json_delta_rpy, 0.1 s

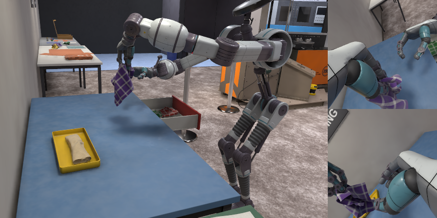R 843 -44 1068, 53 84 -13, 85 -53 0, 40, tips 21 28 153, 30 88 155, 6 88 155. L 924 79 1153, -1 -1 -100, -26 96 0, 0, tips 20 -43 154, 30 -63 155, 6 -64 154. Base. Camera 1294 1514 1433, -36 -87 -33, -93 37 4

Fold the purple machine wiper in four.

{}
